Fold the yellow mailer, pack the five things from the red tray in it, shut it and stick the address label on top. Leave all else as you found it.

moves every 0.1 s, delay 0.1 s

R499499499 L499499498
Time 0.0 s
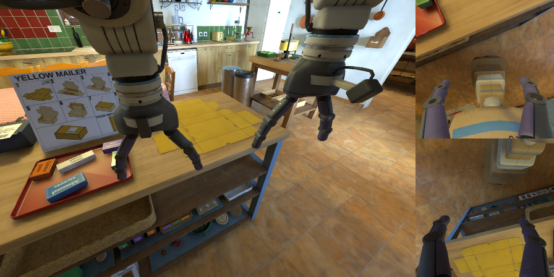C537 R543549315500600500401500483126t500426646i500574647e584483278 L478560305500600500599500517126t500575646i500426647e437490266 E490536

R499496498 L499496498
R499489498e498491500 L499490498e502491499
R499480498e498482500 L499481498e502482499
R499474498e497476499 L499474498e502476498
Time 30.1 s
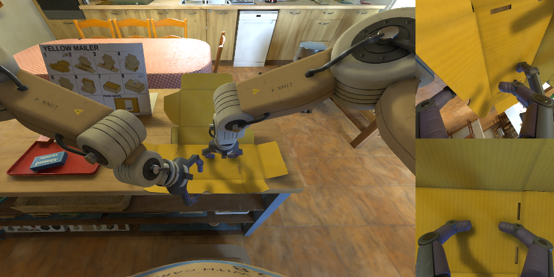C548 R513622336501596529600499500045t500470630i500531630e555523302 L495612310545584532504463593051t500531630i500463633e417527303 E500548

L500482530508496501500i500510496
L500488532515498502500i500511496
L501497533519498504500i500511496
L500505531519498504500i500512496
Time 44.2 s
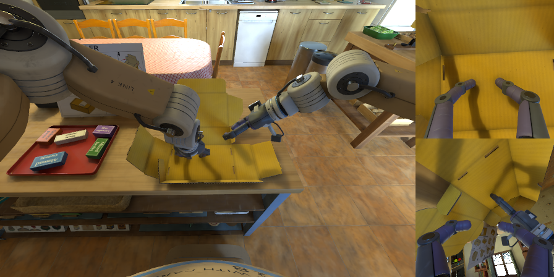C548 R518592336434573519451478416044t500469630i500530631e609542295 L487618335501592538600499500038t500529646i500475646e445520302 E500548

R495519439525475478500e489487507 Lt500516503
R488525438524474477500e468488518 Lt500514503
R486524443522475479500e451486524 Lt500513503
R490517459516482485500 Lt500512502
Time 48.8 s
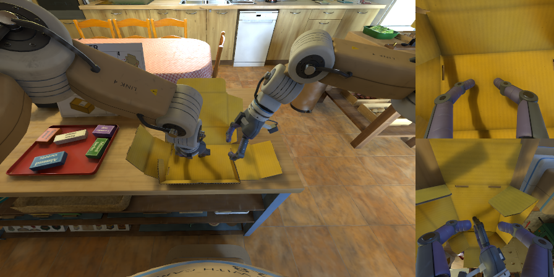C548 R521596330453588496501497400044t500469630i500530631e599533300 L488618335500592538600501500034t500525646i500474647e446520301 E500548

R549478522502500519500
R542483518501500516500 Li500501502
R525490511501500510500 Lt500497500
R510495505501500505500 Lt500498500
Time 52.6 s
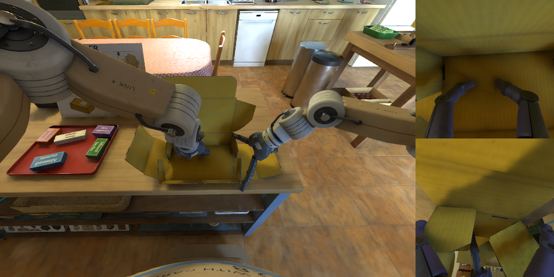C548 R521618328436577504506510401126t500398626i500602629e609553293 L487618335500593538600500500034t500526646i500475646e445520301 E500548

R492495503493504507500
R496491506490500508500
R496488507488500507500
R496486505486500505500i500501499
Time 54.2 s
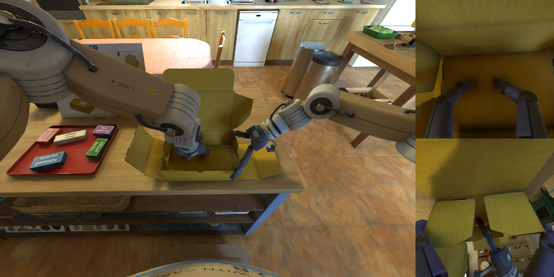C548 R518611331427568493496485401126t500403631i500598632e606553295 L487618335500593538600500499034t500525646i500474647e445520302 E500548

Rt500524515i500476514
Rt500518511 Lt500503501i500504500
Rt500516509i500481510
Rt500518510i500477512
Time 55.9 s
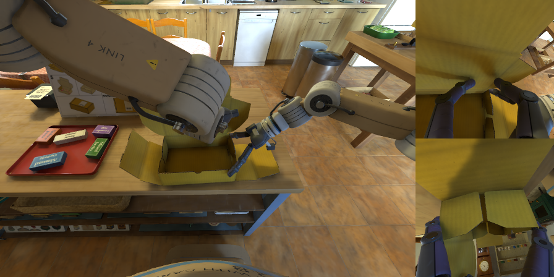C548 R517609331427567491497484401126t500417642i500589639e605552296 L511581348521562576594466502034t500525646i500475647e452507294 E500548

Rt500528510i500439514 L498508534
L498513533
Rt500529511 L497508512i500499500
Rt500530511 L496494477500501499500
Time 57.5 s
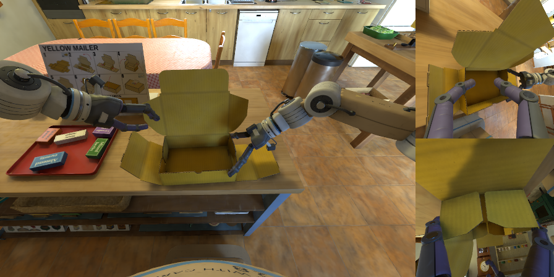C548 R518610331427567491497484401126t500418642i500589638e606552295 L453575331560568543575434500034t500525646i500475646e367524263 E500548

Rt500535512 L442512499491509482500
L453522500493509482500
L470536499494507483500
Rt500536512 L485549500496505484500
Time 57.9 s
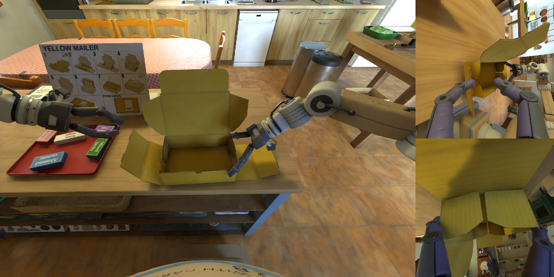C548 R518610331427568492497484401126t500418642i500589638e606552296 L432582331580554527556417500034t500525646i500475646e362535256 E500548

L498558499498504486500
L509559499499502488500
L515549498500501492500
L514530498500500496500
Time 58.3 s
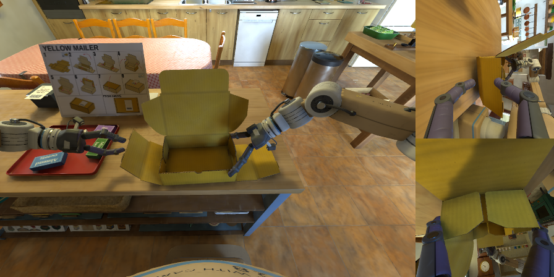C548 R518610331427568492496484401126t500418642i500590638e606552295 L431602331589540521541409500034t500525646i500475646e364543262 E500548

Rt500536511 L509511499
L504503499
hold
hold
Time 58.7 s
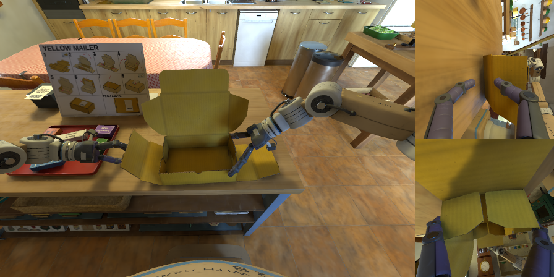C548 R518610331427568492497484401126t500419642i500590638e606552295 L435610331591537521537407500034t500525646i500475646e366548265 E500548

hold
hold
L500498499
Rt500536511
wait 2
L515495495501498501500e499496499
L529493491501496502500e498493498
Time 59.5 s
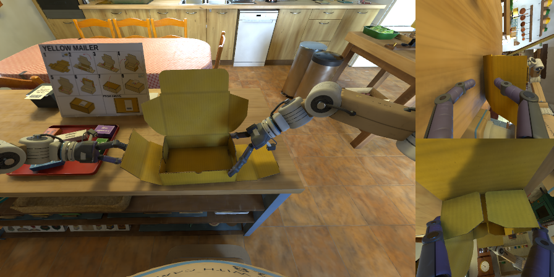C548 R518610331427568492497484401126t500419642i500590638e606552295 L437610330590537522538407500034t500525646i500475646e366548265 E500548

L536491488501495502500
L536491489501495502500
L535488492500496502500
L534484495500497504500t500501501
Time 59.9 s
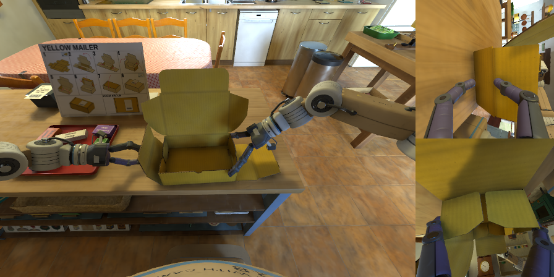C548 R518609331427568492497484401126t500419642i500590638e606552295 L451606327587539528540409502033t500525645i500475646e365545264 E500548

L533483498500498508500
L531485501501498513500
L523491503503495520500t500502501
L515497503505491525500
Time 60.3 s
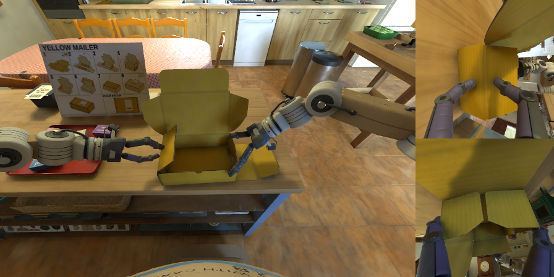C548 R518609331427568492497484401126t500419642i500590638e606552295 L463601327578554533556417503034t500525646i500475646e369540270 E500548

L509501503506490527500t500502500e525471532
Re499500500 L508502504506492529500e537465541
L508504506506494531500e553460548
L507505507506495531500t500498500e569457548
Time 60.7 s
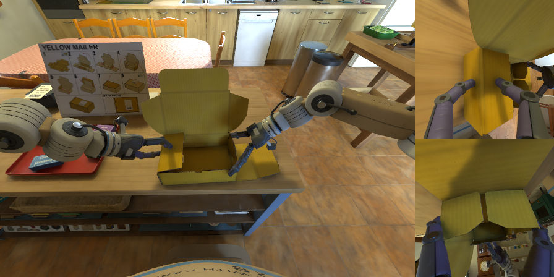C548 R518610331427568492497484401126t500419642i500590638e606552296 L465603329548575546583444505037t500528646i500474646e382527285 E500548

L506507506507495531500i500502500
L505508508509495531500t500495498i500507498
L503512509511496530500t500494498i500509498
L502516510512496528500
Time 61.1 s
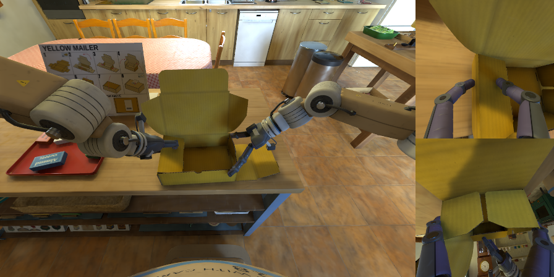C548 R518610331427567492497484401126t500418642i500590638e606552296 L466605332518581556597475505038t500529646i500475646e406516297 E500548

L500514509510497518500
L497511507507498507500
L494511506506498501500i500509498
L494511505505499499500
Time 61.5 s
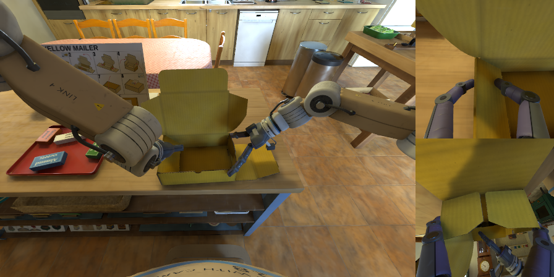C548 R518609331427568492496484401126t500418642i500590637e605552296 L466609336501574568600493506032t500526645i500477646e433517302 E500548

L495510505504499500500t500495500i500508498
L496508504503499500500t500494500i500509498
L496507504t500492499i500509498
L496507505502499500500t500492498i500510497
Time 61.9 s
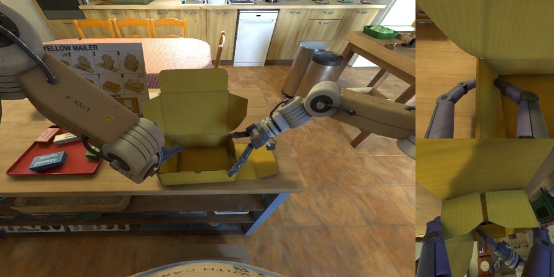C548 R518609331427567492496485401126t500418642i500590637e606552296 L465612337502570571600492505028t500524645i500480645e434520303 E500548

L496507505502498500500
L496507505502499500500
L496507505502499500500t500492499i500510498
L496506505502499500500
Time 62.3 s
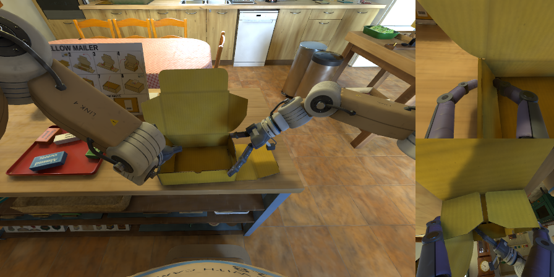C548 R518609331427567492496484401126t500418642i500590637e606552296 L464613339502568573599491505022t500522644i500483644e434523303 E500548

L497504503
hold
L498502501500499500500t500493498i500509498
hold
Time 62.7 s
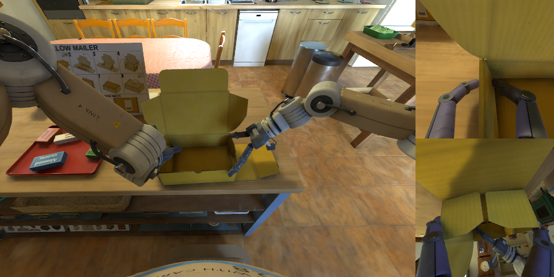C548 R518609331427568492496484401126t500418642i500590637e606552296 L464614340502567574599491505019t500520645i500484644e434524304 E500548

Rt500507503i500484509
Rt500502501i500488507
R500504498t500494496i500497502 Lt500493498i500509497
Rt500487489i500505496 Lt500494499i500509498
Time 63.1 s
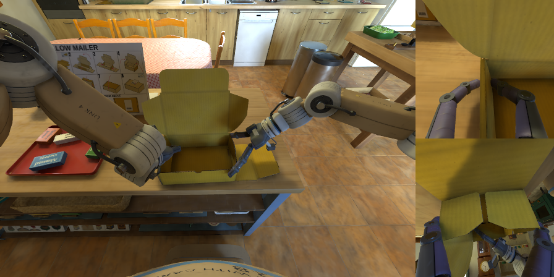C548 R518610331427568492496484401126t500414640i500593636e606552295 L464614340502567574599491506015t500517644i500486644e435524304 E500548

Rt500484487i500509493 Li500509498
Rt500488489i500508494 Lt500494499
Lt500493498i500509497
Rt500498498 Li500510497
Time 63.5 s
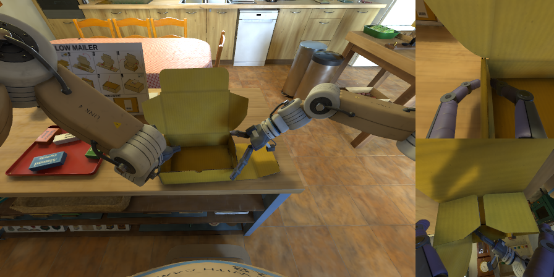C548 R518611331427568492497485401126t500399627i500602629e606552295 L464614340502567574599491506013t500517645i500486644e435524303 E500548

Lt500493498
L499502498
L499505498500499501500
L499508498500499503500
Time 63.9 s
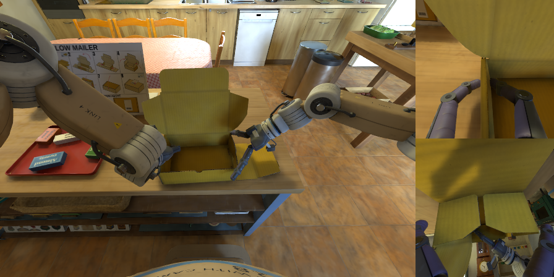C548 R518611331427568492497485401126t500398626i500603629e606552295 L464614340501567575599491506013t500516645i500487645e435524303 E500548

L499509498499500504500
L499509498499500505500
L499509499499499505500
L499510499500499505500t500493498i500511497
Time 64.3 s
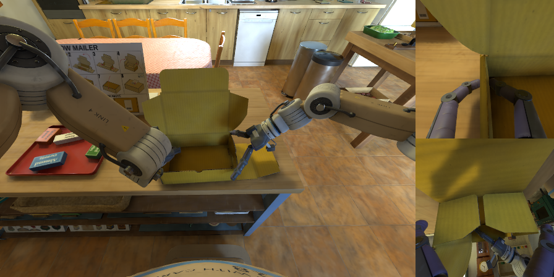C548 R518611331427568492497485401126t500398626i500603629e606552295 L463616340498567574600497505009t500514644i500488644e437525304 E500548

L499509499501499504500
L499509499502499504500t500496499i500511497
L499508500502499504500t500496499i500511496
Ri500499500 L499508500
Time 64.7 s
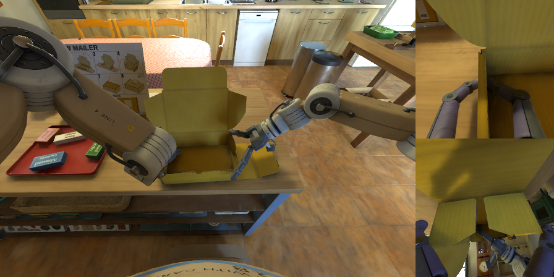C548 R518611331427568492497485401126t500398626i500603628e606552295 L463617340494569572600503505005t500511644i500489645e439526304 E500548

L499508500503499502500
hold
Ri500501499 Lt500494498i500512496
hold
R502498499i500502498 Lt500496499i500509497
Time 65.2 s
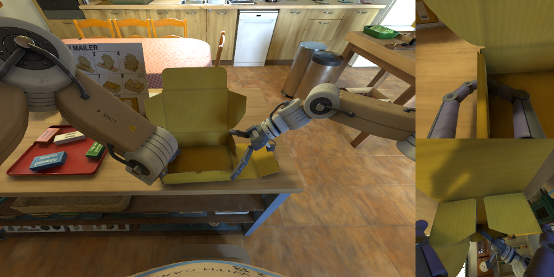C548 R518611331427568492497485401126t500398626i500601630e606552296 L463617340493569572600505505005t500511644i500489645e440526304 E500548

R518492498i500502498 L500505502504499500500t500499500i500503499
R536487497t500506505i500494504 L501501504504499498500t500501500i500499500
R549485496t500512510i500487508 L500496505504499497500t500503500i500497500
R553487496501499501500t500512510i500487509 L499488503503498497500t500505500i500496500
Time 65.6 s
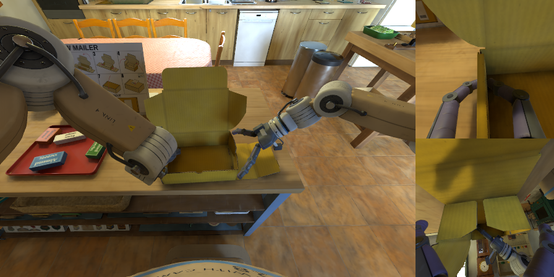C548 R528608330427568492497486401126t500402629i500597632e614549290 L464617340495569572600502505008t500512645i500488646e439525303 E500548

R549485497506496502500t500512509i500489507 L498475499500499498500t500515500i500486500e492477495
R543483499513491503500t500512508i500486509 L498463495495499499500t500514501i500487501
R536479501523484504500t500511507i500487508 L498454489487499499500i500490501
R528479501530479506500t500510506i500488506 L501453483480499499500t500501501i500498501
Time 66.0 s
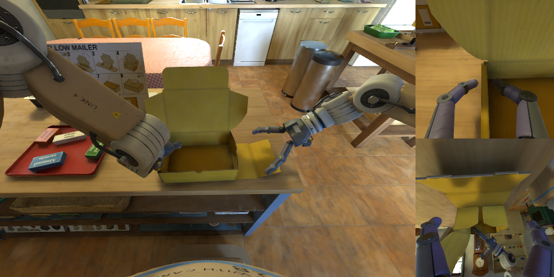C548 R548601330425566495505499400126t500418641i500581643e624544281 L463606340496572569600500506034t500526645i500476646e431512299 E500548

R525479500535476507500t500509504i500487503 L511461480477500498500
R524482498536476507500t500507502i500488501 L523476479477501498500i500501500
R521489497538476507500t500506500i500489500 L536494486482501499500
R515497498538477506500t500506500i500496500 L540509495488500499500
